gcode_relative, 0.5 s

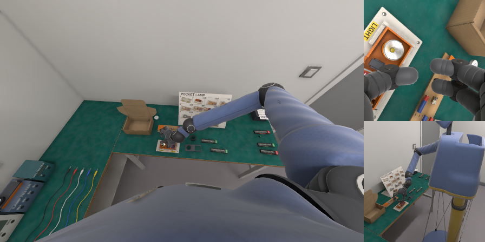R 572 88 84, 42 41 -81, 78 30 56, 16, tips 0 -20 158, 15 17 160, -15 21 160. Base. Head -5 55. Camera 129 -12 934, 57 -5 -82, -9 -100 0

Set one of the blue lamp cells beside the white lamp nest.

G91 G1 X25.0 Y-22.0 Z1.1 A-24.4 B-2.1 C36.3 S6.9
M100 (thumb) 0.0 4.2 -2.9
M100 (index) 0.0 -4.9 -2.6
M100 (middle) 0.0 -3.7 -2.4
